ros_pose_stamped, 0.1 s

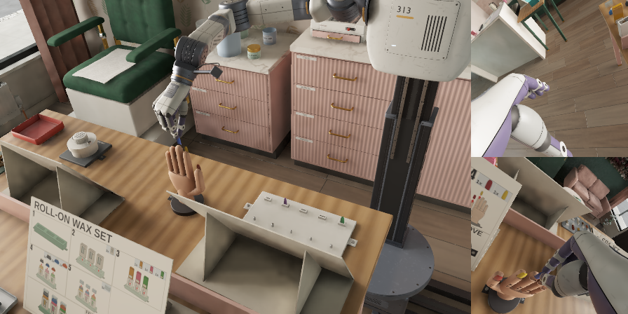R 578 -505 270, 8 0 -100, 99 -15 8, 0, tips 15 39 124, 17 52 126, 7 45 63, -10 42 56, -22 42 51. L 450 250 430, 0 0 -100, -94 -34 0, 96, tips 15 12 123, 21 -106 124, 4 -106 125, -13 -107 122, -28 -104 102. Base. Camera 1269 137 913, -65 -43 -62, -50 86 -8
right_pose: {position: {x: 0.5779, y: -0.5052, z: 0.2705}, orientation: {x: 0.756, y: 0.653, z: 0.031, w: 0.025}}
right_gripper: {position: 0.0000}
right_thumb: {thumb_x: 0.0150, thumb_y: 0.0392, thumb_z: 0.1237}
right_index: {index_x: 0.0165, index_y: 0.0517, index_z: 0.1256}
right_middle: {middle_x: 0.0067, middle_y: 0.0452, middle_z: 0.0625}
right_ring: {ring_x: -0.0104, ring_y: 0.0421, ring_z: 0.0560}
right_little: {little_x: -0.0218, little_y: 0.0416, little_z: 0.0508}
left_pose: {position: {x: 0.4503, y: 0.2500, z: 0.4304}, orientation: {x: -0.819, y: 0.573, z: 0.001, w: 0.001}}
left_gripper: {position: 0.0960}
left_thumb: {thumb_x: 0.0150, thumb_y: 0.0120, thumb_z: 0.1231}
left_index: {index_x: 0.0211, index_y: -0.1056, index_z: 0.1242}
left_middle: {middle_x: 0.0040, middle_y: -0.1062, middle_z: 0.1253}
left_ring: {ring_x: -0.0126, ring_y: -0.1069, ring_z: 0.1215}
left_little: {little_x: -0.0282, little_y: -0.1044, little_z: 0.1022}
base: {forward: 0.0000, left: 0.0000, turn_left: 0.000}

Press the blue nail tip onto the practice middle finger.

right_pose: {position: {x: 0.5787, y: -0.5059, z: 0.2645}, orientation: {x: 0.756, y: 0.653, z: 0.033, w: 0.025}}
right_gripper: {position: 0.0005}
right_thumb: {thumb_x: 0.0161, thumb_y: 0.0483, thumb_z: 0.1205}
right_index: {index_x: 0.0179, index_y: 0.0422, index_z: 0.1221}
right_middle: {middle_x: 0.0067, middle_y: 0.0452, middle_z: 0.0624}
right_ring: {ring_x: -0.0105, ring_y: 0.0420, ring_z: 0.0561}
right_little: {little_x: -0.0214, little_y: 0.0416, little_z: 0.0506}
left_pose: {position: {x: 0.4498, y: 0.2501, z: 0.4305}, orientation: {x: -0.819, y: 0.573, z: 0.001, w: 0.001}}
base: {forward: 0.0000, left: -0.0001, turn_left: 0.000}
